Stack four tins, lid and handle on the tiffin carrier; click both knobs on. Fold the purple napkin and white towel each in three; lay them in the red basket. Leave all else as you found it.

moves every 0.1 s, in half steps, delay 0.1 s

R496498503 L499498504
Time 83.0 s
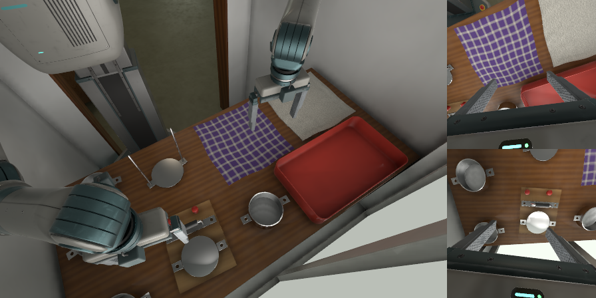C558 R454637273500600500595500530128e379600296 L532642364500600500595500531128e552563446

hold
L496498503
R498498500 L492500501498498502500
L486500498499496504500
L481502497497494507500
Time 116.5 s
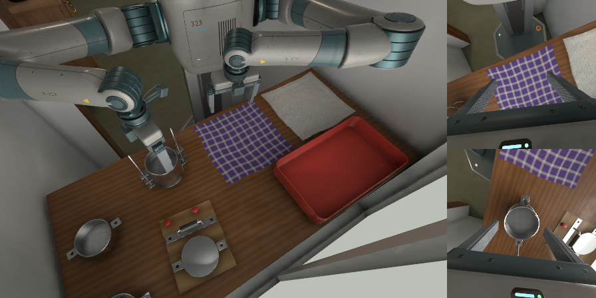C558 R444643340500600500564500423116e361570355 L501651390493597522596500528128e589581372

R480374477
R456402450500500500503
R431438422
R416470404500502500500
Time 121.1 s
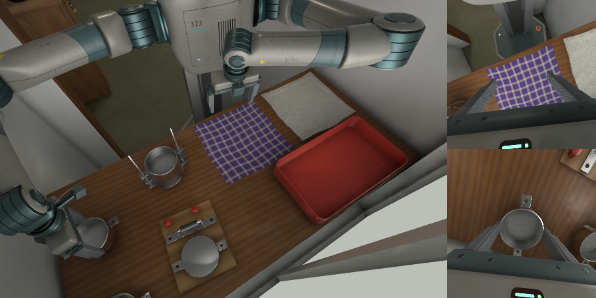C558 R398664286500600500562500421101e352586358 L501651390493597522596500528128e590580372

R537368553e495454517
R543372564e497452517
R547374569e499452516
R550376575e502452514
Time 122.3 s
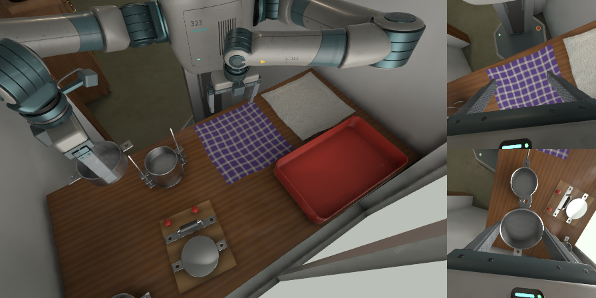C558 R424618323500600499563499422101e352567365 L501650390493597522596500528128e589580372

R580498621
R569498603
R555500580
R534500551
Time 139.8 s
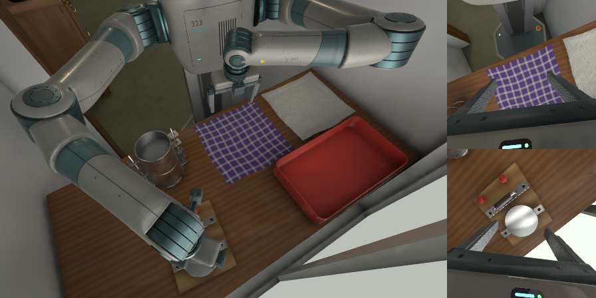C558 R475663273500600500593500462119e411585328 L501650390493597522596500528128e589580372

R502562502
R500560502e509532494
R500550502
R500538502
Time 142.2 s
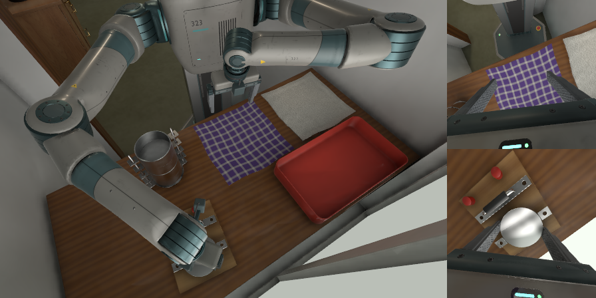C558 R475674273500600500593500462104e411590327 L501651390493597522596500528128e589580372

R490388524500498500500e480440513
R481382546500494500500
R473384563500492500500
R468390578500490500500
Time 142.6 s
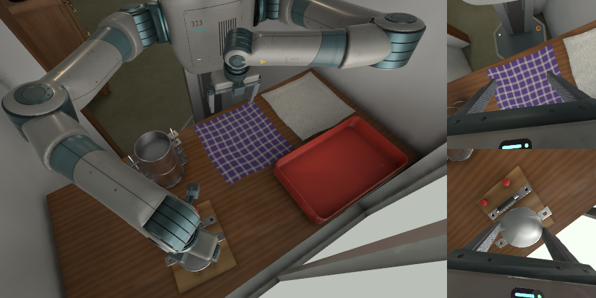C558 R473656278500600499594499465104e405580330 L501651390493597522596500528128e589580372

R463394585502490500500
R461396589502490500500e437444534
R462398591502488502500
R462400593502488502500
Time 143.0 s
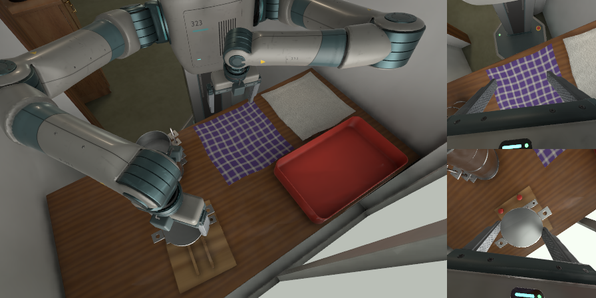C558 R467640291501600499595499470104e393570336 L501650390493597522596500528128e589580372

R461406597502488502500
R456418604502486502500
R453432611502486500500e432470545
R448452620502484500500
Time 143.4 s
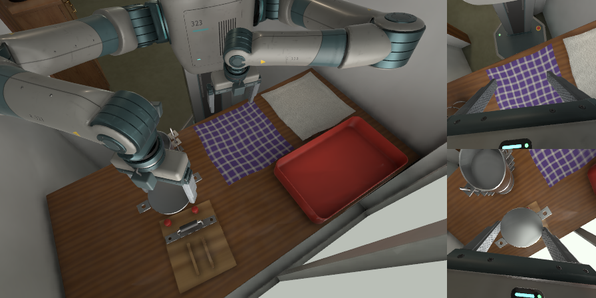C558 R460626307500600499597500477104e383564343 L501651390493597522596500528128e589580372

R447468624502484500500
R447482624502484502500
R450492619502484502500
R457496602502488502500e447504535
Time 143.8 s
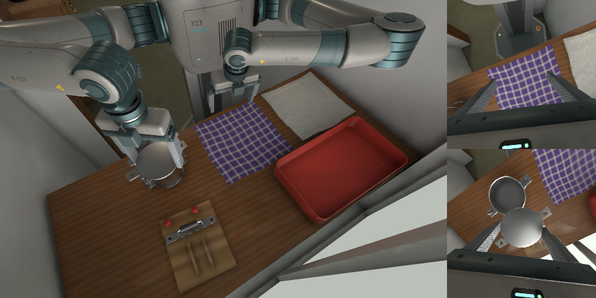C558 R451623325500600499599499486104e370563350 L500650390493597522596500528128e589580372

R468500580502490502500e460500529
R482498551e475498518
Re491502506
hold
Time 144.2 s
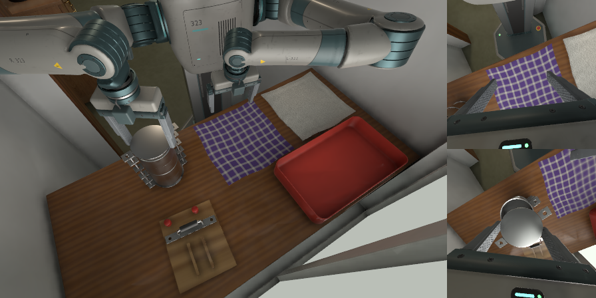C558 R447623335500600499599500490104e365563354 L501650390493597522596500528128e589580372

hold
hold
hold
R489508518
R480518529
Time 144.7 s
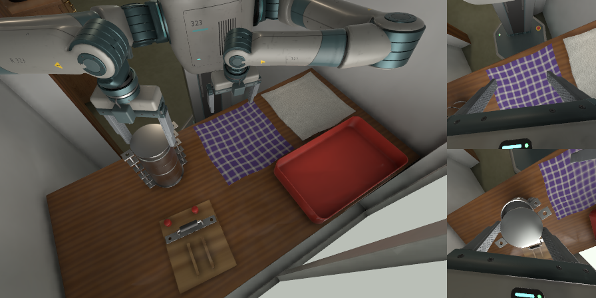C558 R447623336500600500599500490104e365563354 L501651390493597522596500528128e589580372

R479528532500498500500
R484534525
R492536513
R499538506
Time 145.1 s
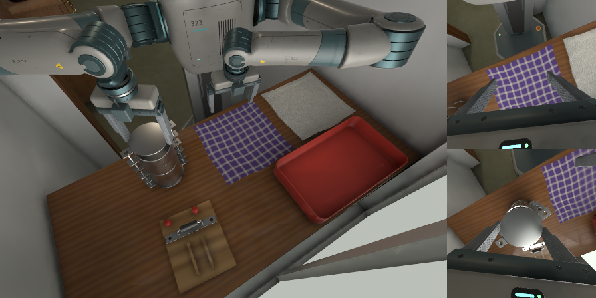C558 R444627340500600500600500491104e361567356 L500650390493597522596500528128e589580372

R503536504
R503534504500500500511
R501524504
hold
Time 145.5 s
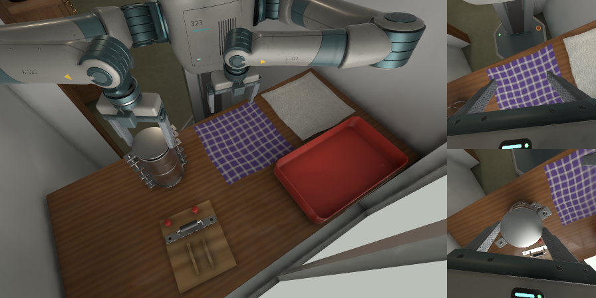C558 R444634340500600500600500491115e361570355 L501651390493597522596500528128e589580372

R500504502
hold
hold
hold
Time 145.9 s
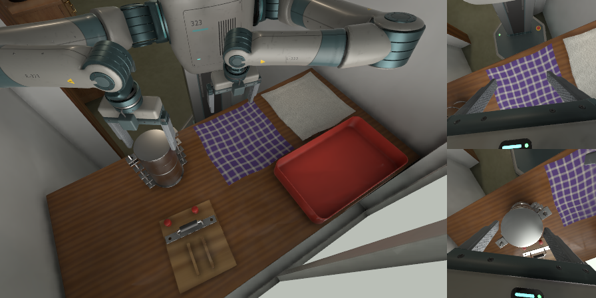C558 R444635340500600500600500491115e360570355 L501651390493597522596500528128e589580372

R504472499500502500500
R505448495500506500487e509476503
R514436475500518500500e520464499
R523442456500530500488
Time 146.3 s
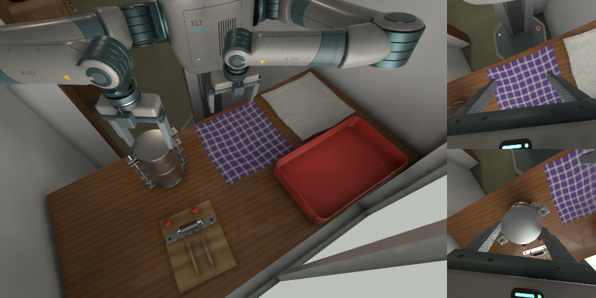C558 R444629339500600500599500488102e361567355 L500651390493597522596500528128e589580372

R533462438500540500500
R538478431500546500488
R537492429498548500500
R537496427498548500488
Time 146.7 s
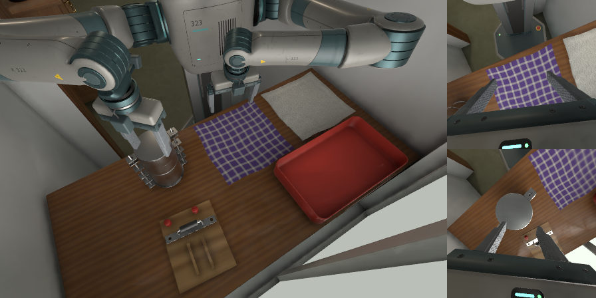C558 R449625328500600501594500465077e368563352 L501651390493597522596500528128e589580372

R537500427498548500500
R537504427498548498490e552488472
R537512429498548498500
R537520427498548498492
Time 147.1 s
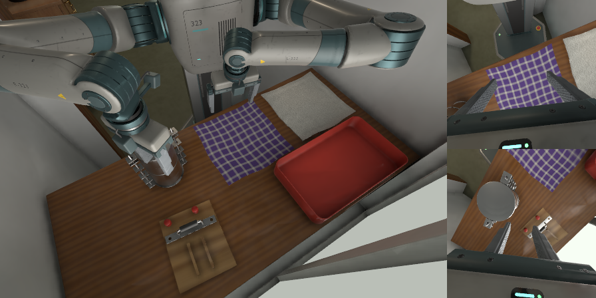C558 R455625316500600501581500441055e376561347 L501650390494597522596500528128e589580372

R537534427498548500500
R539548427498546500500
R537570429498546500500
R536590434498544500500
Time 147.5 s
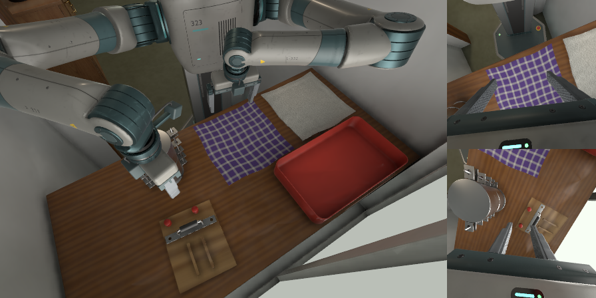C558 R461632304500600501563500422047e385563342 L501651390494597522596500528128e589580372

R533606438498542500500e551546462
R530610445498536498497e547548464
R523600454498530498500e542546469
R519580467498524498500e533538477
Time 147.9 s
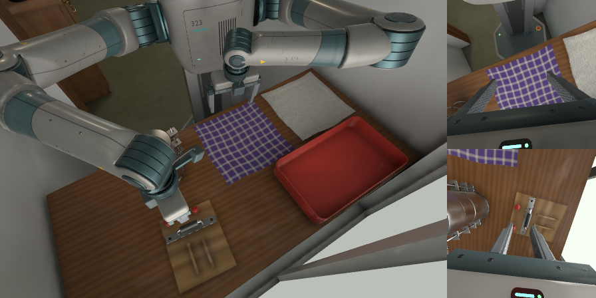C558 R466649295500600501545501411044e392570336 L501651390493597522596500528128e589580372

R513552480
hold
hold
hold
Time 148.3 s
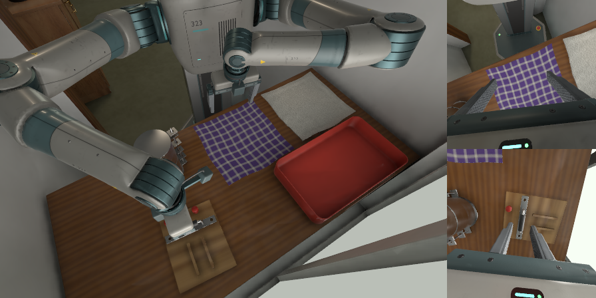C558 R467656292500600500539500408044e395573334 L501651390493597522596500528128e589580372

hold
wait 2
R500518502
R500540502
R500562502500502502500
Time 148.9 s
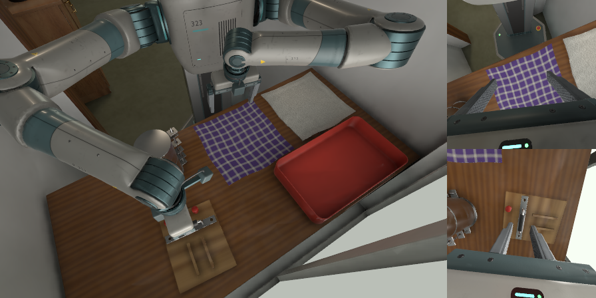C558 R467657292501600500539500408044e395575334 L501650390493597522596500528128e589580372

R502570502
R503562504
R503548504
R501528504
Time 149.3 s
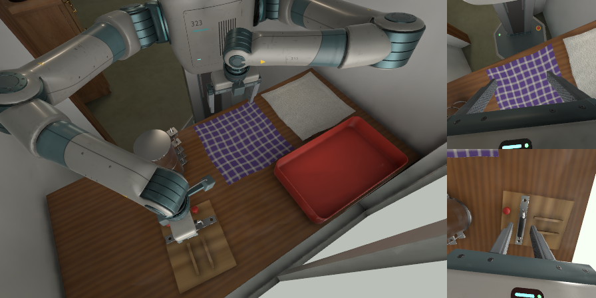C558 R467668292500600500538500408044e396580332 L501651390493597522596500528128e589580372

hold
hold
R500498502500500500460
R500498502500500500460
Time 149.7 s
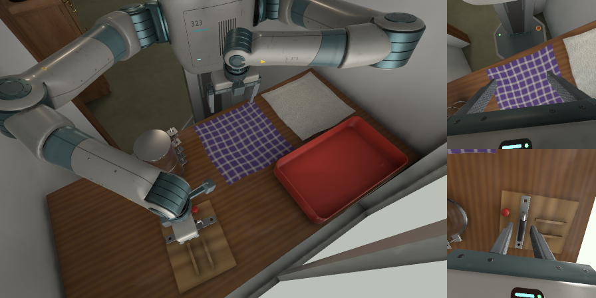C558 R467671292500600500538500408044e396581332 L501650390493597522596500528128e589580372

R502498502500500500470
hold
hold
R500498502
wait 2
R500470502
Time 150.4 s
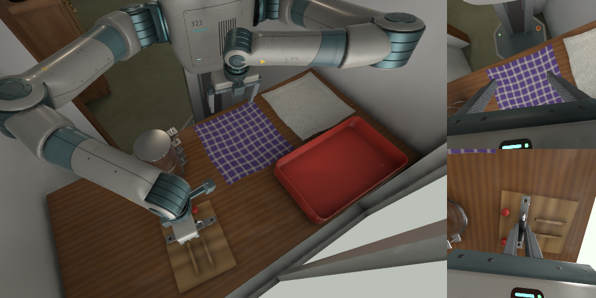C558 R467671292500600500538500408015e396581332 L501651390493597522596500528128e589580372

R500442502e501470506
R499404506e496452513
R496380515500498500500e493442517
R490368524500496500500e483440523
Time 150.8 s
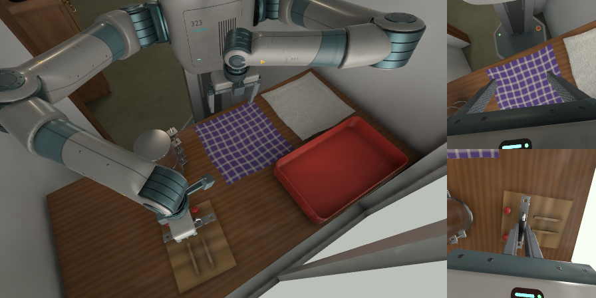C558 R467659292500600500539500408015e394575334 L501651390493597522596500528128e589580372

R485364533500494500500e478436528
R480364540500494500500
R477366546500494500500
R474368553500492502500
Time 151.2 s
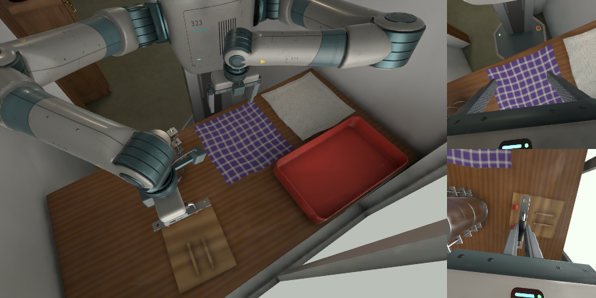C558 R464638297501600499542499409015e389565339 L501650390493597522596500528128e589580372

R471374559502492502500
R465386572502488502500e460450543
R455404588502486500500
R447430603500484500500
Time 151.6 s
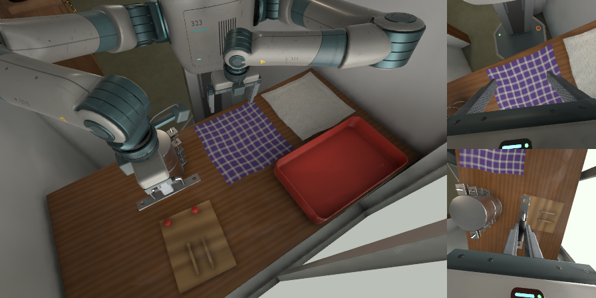C558 R459620308500600500547500412015e382557346 L501651390493597522596500528128e589580372

R439454617500484500500
R436474623502482502500
R435488626502482502500e419508553
R437496625502480502500e423512553
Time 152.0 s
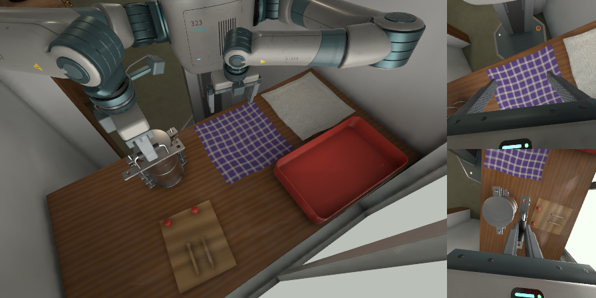C558 R449614326501600499555499417015e369556355 L500650390493597522596500528128e589580372

R440500619502482500500e427516552
R449500603502484500500
R462500579502488500500
R478500550
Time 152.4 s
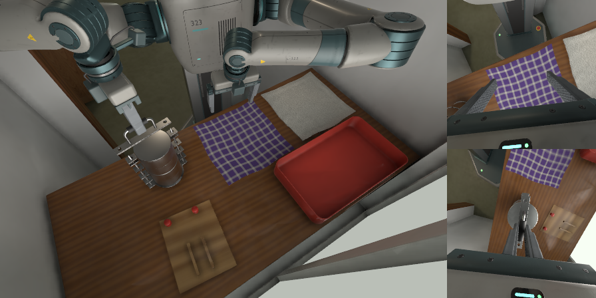C558 R440614343501600499562499422015e358558363 L500650390493597522596500528128e589580372

hold
hold
R501498506
hold
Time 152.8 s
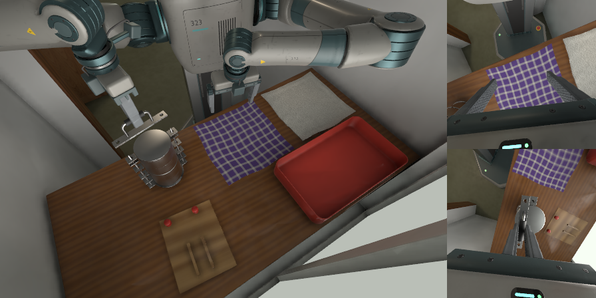C558 R439614346501600500564499423015e357559364 L501651390493597522596500528128e589580372

hold
hold
R516504487500500502500
R528512471503500504500
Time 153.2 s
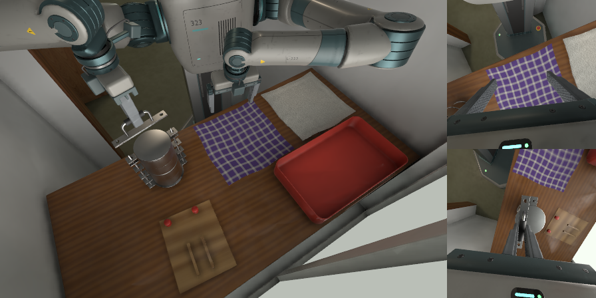C558 R439614346501600500564499423015e357559364 L500650390493597522596500528128e589580372

R533522466
R528532471503500504500
R518536483
R509536494
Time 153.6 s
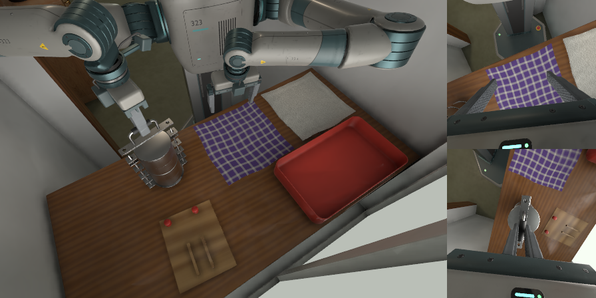C558 R443619340498600502564503423015e362559359 L501651390493597522596500528128e589580372

R504536499
R503534504500500500530
R501526504
hold
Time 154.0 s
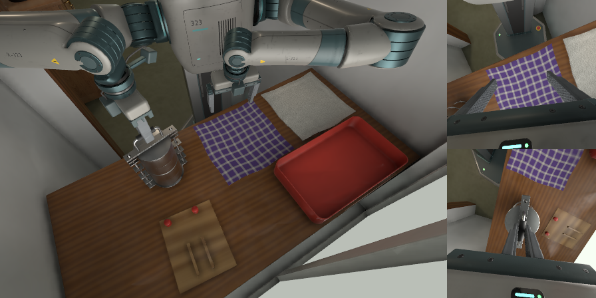C558 R444625340498600502564502423045e362561357 L500650390493597522596500528128e589580372

hold
hold
hold
R504470499e507482505
R511444490
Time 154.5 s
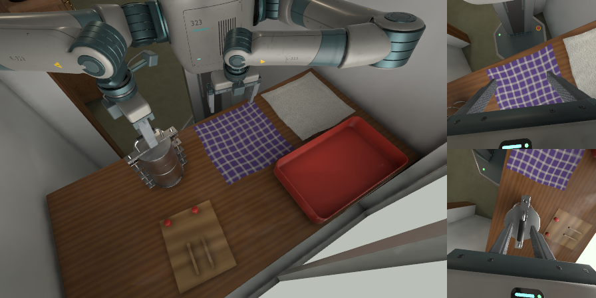C558 R443625340498600502564502423045e362561357 L501651390493597522596500528128e589580372

R532434460498500500500
R558444430
R578466405498500498500
R588488391
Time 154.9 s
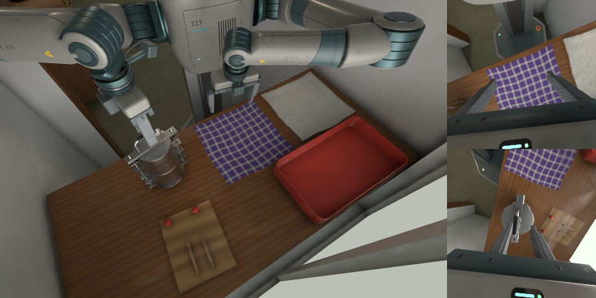C558 R449616333499600502564502423045e371556354 L500650390494597522596500528128e589580372

R588516389e598496442
R583542396496500499500
R569576412
R554604433
